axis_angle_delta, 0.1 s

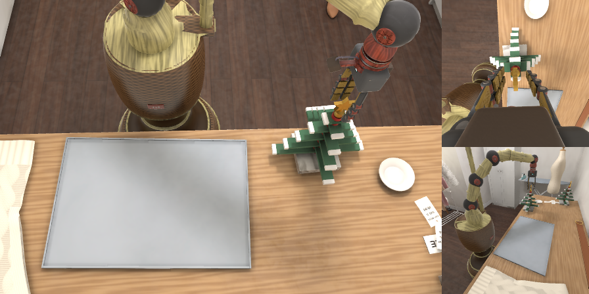R 467 527 286, 0 0 -100, 100 8 0, 53. Base. Camera 954 174 1080, -43 5 -90, 3 100 4

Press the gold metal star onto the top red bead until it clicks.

position: 0.1 -1.4 1.7; rotation: 0.83 -0.54 -0.16 0.1
base: 0.0 0.0 0.0
